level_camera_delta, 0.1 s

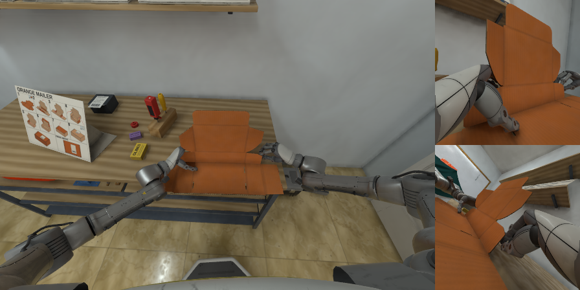R 215 663 493, -66 64 39, -55 -77 32, 0, tips 17 44 134, 25 55 136, 6 54 135, -11 55 132. L -95 655 470, 80 55 23, -14 54 -83, 95, tips 10 2 133, 24 -104 136, 7 -113 135, -11 -113 131. Base. Head -3 50. Camera 1504, 0 77 64, 100 0 0

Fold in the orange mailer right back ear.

R487502502500501499500t500503499i499498499m500500500 L502508500503500500504t499503500i500500500 B500500500 E499500
